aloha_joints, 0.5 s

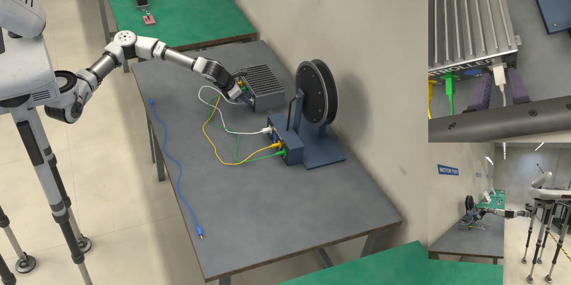R joints -42 100 98 91 113 55 -56, 938 -42 60, 65 -5 -76, -8 -100 0, 29. Torso joints 534. Base. Camera 249 -1372 1222, 27 67 -69, 92 -38 -1
[-0.732, 1.749, 1.708, 1.593, 1.972, 0.958, -0.976, 0.26, 0.534, 0.000, 0.000, 0.000]

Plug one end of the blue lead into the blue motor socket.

[-0.788, 1.817, 1.641, 1.827, 1.947, 0.998, -1.031, 0.26, 0.532, 0.000, 0.000, 0.000]
